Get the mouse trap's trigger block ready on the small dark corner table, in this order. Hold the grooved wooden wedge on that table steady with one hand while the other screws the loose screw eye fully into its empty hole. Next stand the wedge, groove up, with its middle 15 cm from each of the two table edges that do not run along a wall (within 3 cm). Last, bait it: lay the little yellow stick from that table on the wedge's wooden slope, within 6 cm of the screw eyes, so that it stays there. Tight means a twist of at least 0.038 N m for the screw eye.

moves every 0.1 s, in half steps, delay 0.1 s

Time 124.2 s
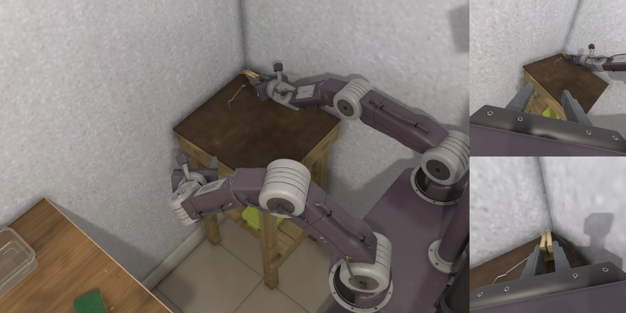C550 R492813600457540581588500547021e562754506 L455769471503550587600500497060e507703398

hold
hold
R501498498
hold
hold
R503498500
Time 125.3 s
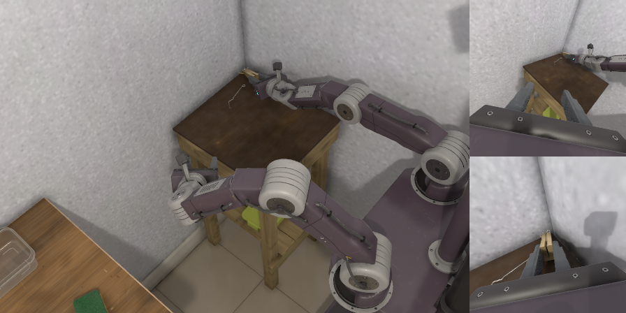C550 R492814602457540581588500547021e562758507 L455769471503550587600500497060e507703398

R503502497
R503502497
hold
R503500500
R503502500
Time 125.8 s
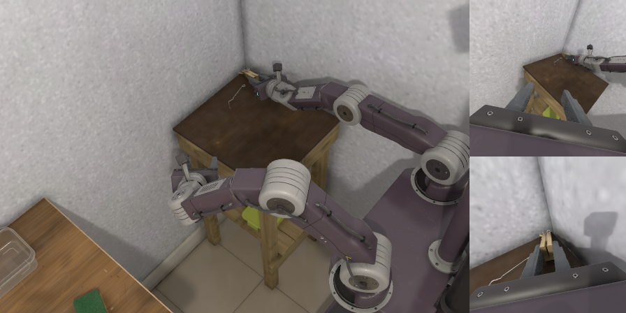C550 R492815602457540581588500547021e562759507 L455769471503550587600500497060e507703398

hold
R503504497
R501504493
R503498500500500500500
R506500500
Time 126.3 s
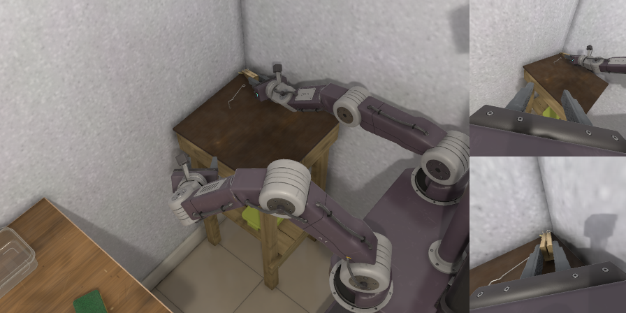C550 R491815602457539581588500547021e562761507 L455769471503550587600500497060e507703398

R506500500
R504500498498500499500
hold
hold
R499502489
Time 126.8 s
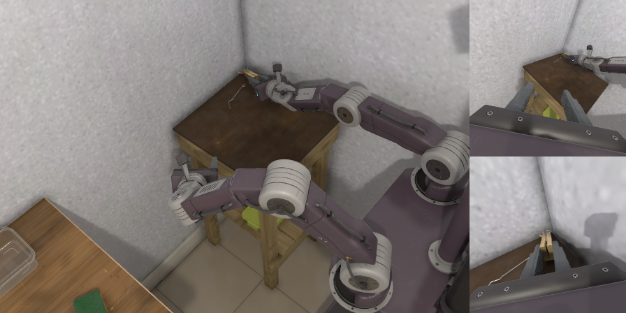C550 R491815603457539581588500547021e562761507 L455769471503550587600500497060e507703398

R495502482
R491502476
R490502478496498499500
R492502479
R493502483
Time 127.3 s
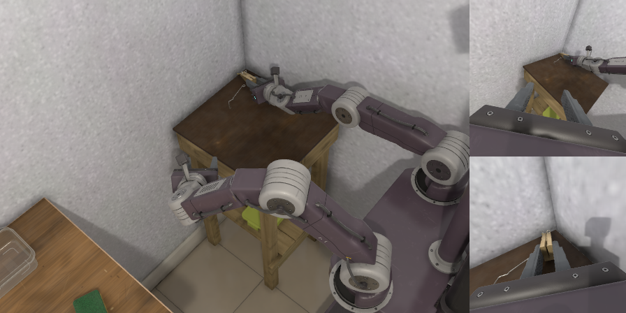C550 R489815598456539581588501547021e560759505 L455769471503550587600500497060e507703398

R498498487
R501492493
R503486497498500499500
R503482500
R501486498
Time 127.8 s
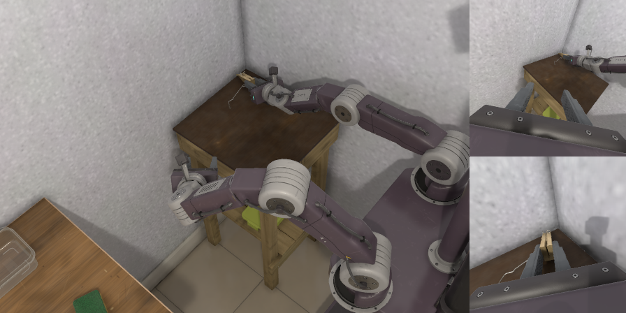C550 R488814597457540581588500547021e560757504 L455769472503550587600500497060e507703398

hold
hold
hold
R504498501
R505498504
R506498508
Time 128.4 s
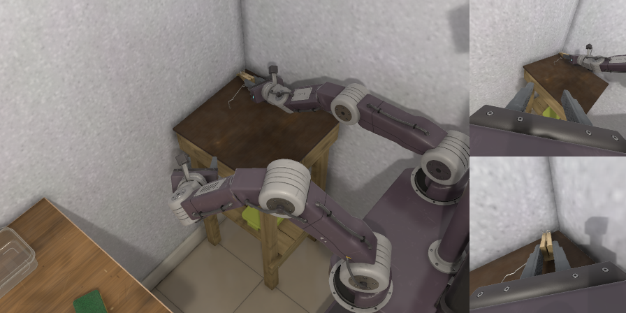C550 R488813597457540581588500547021e560756504 L455769471503550587600500497060e507703398

R508500509
R506504508
R505506507
R505508504
R503508500
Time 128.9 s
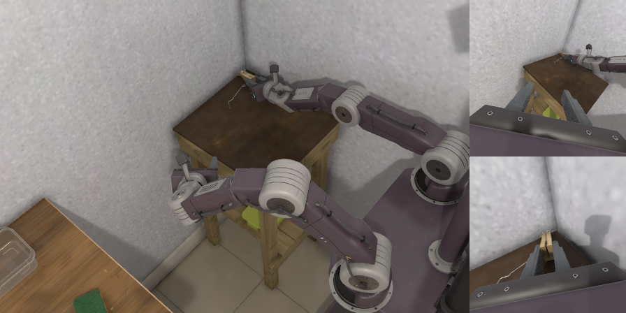C550 R489814600457540581588500547021e560758505 L455769471503550587600500497060e507703398

hold
R503504497
R505502497
R507502495
R511502491
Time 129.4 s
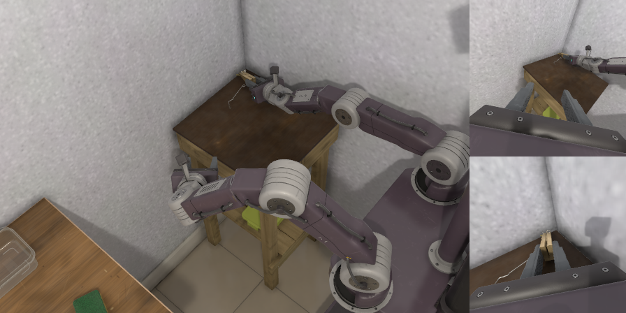C550 R489815600456539581588500547021e560761505 L455769471503550587600500497060e507703398

R515502489
R517502486
R520502483
R519502482
R517502483
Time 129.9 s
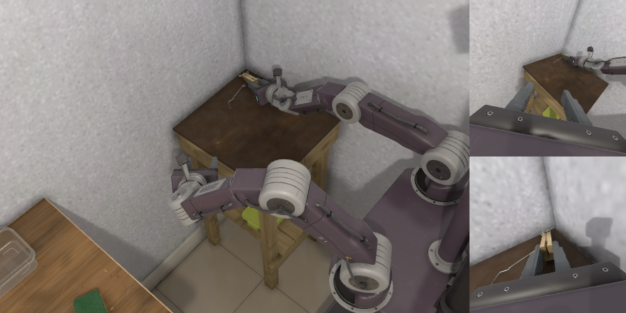C550 R491815597456539581588500547021e561755505 L455769471503550587600500497060e507703398

R516502485
R516502485
R513502488
R512502492
hold
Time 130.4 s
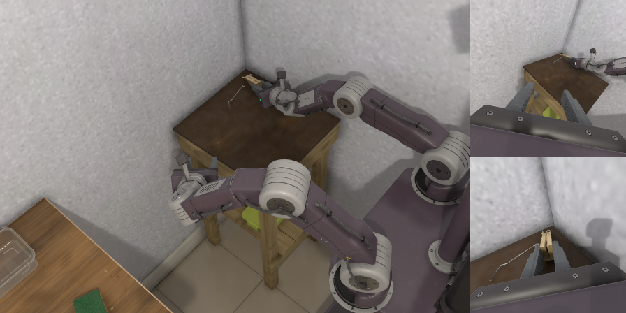C550 R494815593456539581588500547021e561749505 L455769471503550587600500497060e507703398

hold
R504502498
hold
hold
hold
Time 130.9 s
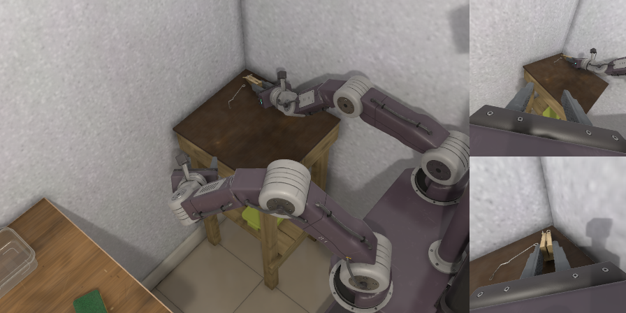C550 R494815593456539581588500547021e561749505 L455769471503550587600500497060e507703398

hold
R507502495498502499500
R512502489498506499500
R517502480500512500500
R520502475500516500500
R521502473498520499500
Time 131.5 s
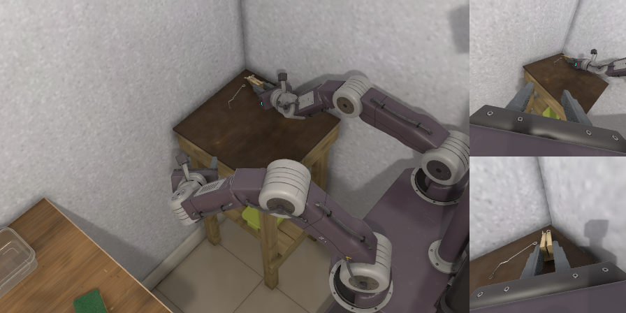C550 R496815592459538583590500544021e560747503 L455769471503550587600500497060e507703398

R518500473498522499500
R515500476500522500500
R511500478500522500500
R510500479498524499500
R507500480498524499500
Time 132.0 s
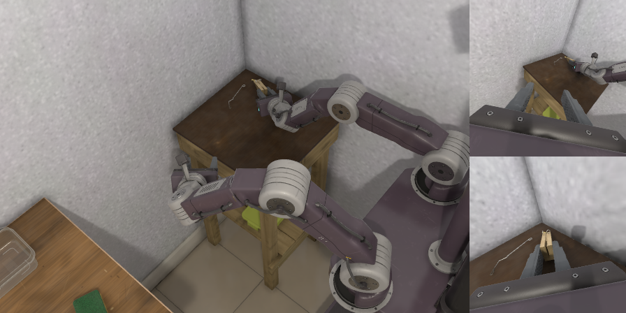C550 R499816585477538590597500525021e554748496 L455769471503550587600500497060e507703398

R507500480498524499500
R507502480500522500500
R508498485499516502500
R506496490500510500500
R504496495500506500500
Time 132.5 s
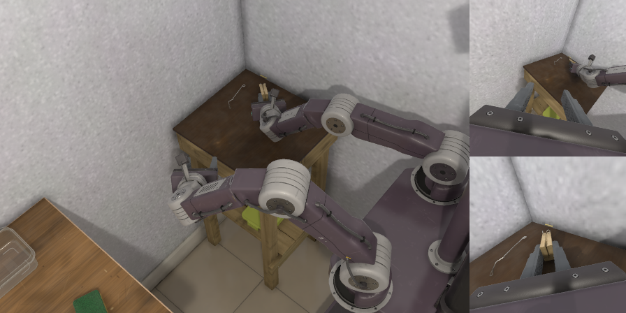C550 R500816580493539592600500508021e551753492 L455769471503550587600500497060e507703398

hold
R503498500
R503498500
hold
hold
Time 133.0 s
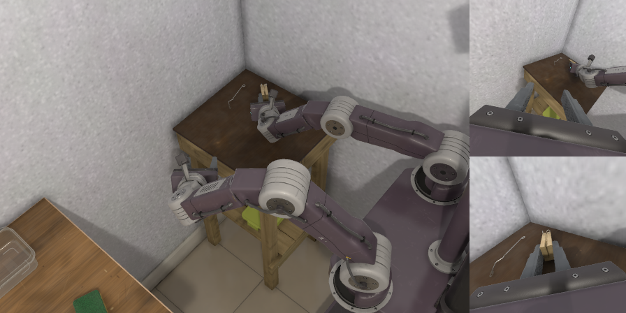C550 R501816580495539592600500505021e550754491 L455769471503550587600500497060e507703398

hold
hold
R502488491500498500500
R501478477
R501474456500496500500
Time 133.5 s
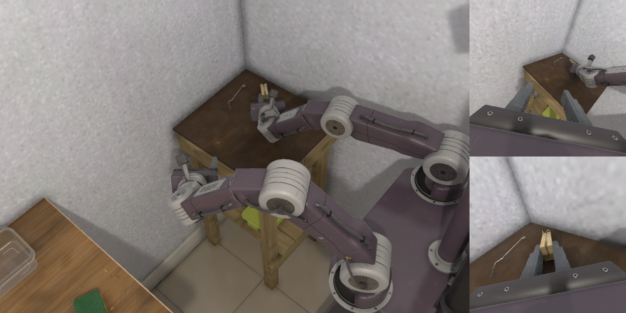C550 R501815579495539592600500506021e550753491 L455769471503550587600500497060e507703398

R501476438500494500500
R499486425500492500500
R500496421500494500500
R500500421500494500500
R499500419500494500500
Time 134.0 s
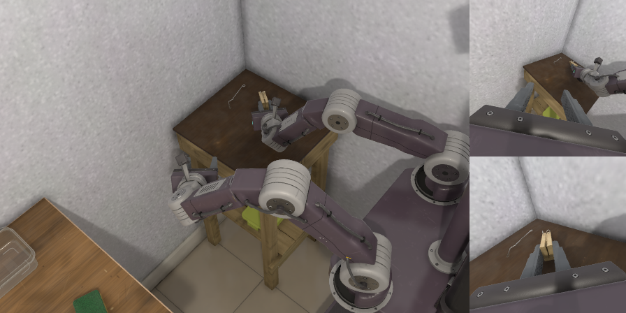C550 R500811563489538592599500511021e549740483 L455769471503550587600500497060e507703398

R500500421500494500500
R500502421500494500500
R500502421500494500500
R499502419500494500500
R499504425500494500500
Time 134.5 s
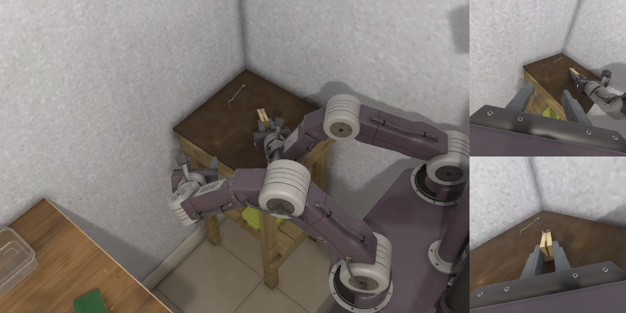C550 R499812542484538591598500518021e547734472 L455769471503550587600500497060e507703398

R500508433500494500500
R499514449500496500500
R502520464
R503518479500498500500
R502512489500498500525
